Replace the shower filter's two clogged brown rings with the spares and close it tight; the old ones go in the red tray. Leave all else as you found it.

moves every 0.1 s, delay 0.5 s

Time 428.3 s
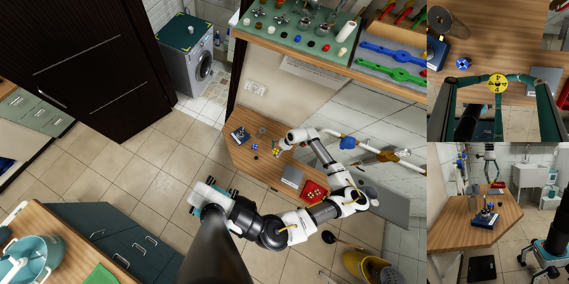C569 R607758333500600500557500418038t500474698i521513699m479514698e635667249

R440484548e461499554
R440486548t500533488i459471478m540472480e457498553
R440490547
R441494547
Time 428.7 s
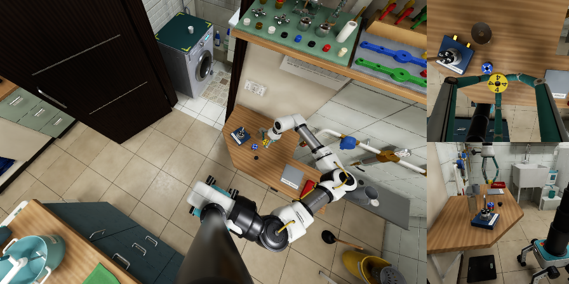C569 R589752348500600500557500418038t500474698i521513699m479514698e628665267

R448502541t500536487i457470477m542471478
R459510532t500537486i456470475m543471477
R473513520
hold
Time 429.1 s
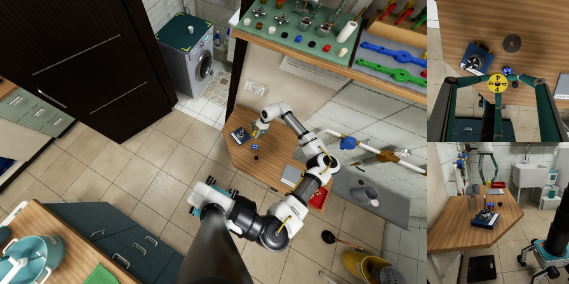C569 R571747363500600500557500418038t500474698i521513699m479513698e616664284

hold
Rt500538486i455469475m544470476
hold
R499499500
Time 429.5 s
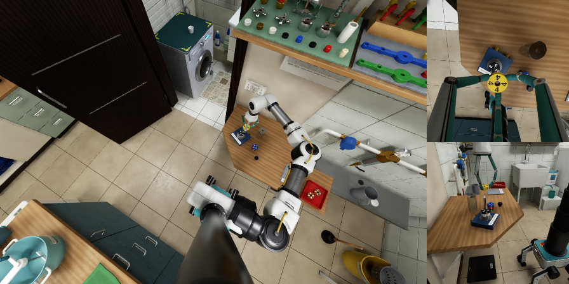C569 R556748375500600499557499418038t500474698i521513699m479513698e602665298

hold
R499502500t500537486i456469475m543470477
R500505500
R500510499
